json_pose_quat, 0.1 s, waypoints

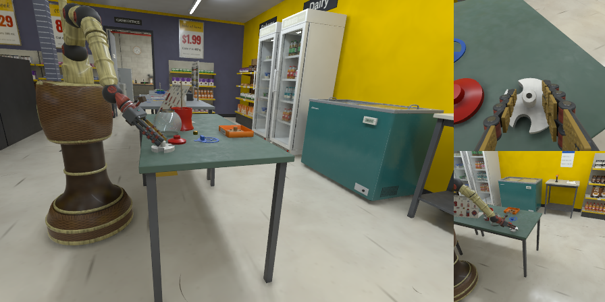R 421 -705 791, 64 -39 -66, -52 -85 0, 41. Base. Camera 297 -1725 1050, 38 87 -29, 92 -39 4
{"arm": {"position": [0.421, -0.705, 0.791], "rotation": [0.110, 0.878, -0.247, 0.396], "gripper": 0.041}, "base": [0.000, 0.000, 0.000]}

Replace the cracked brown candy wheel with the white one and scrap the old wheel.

{"arm": {"position": [0.420, -0.705, 0.791], "rotation": [0.110, 0.877, -0.247, 0.397], "gripper": 0.012}}
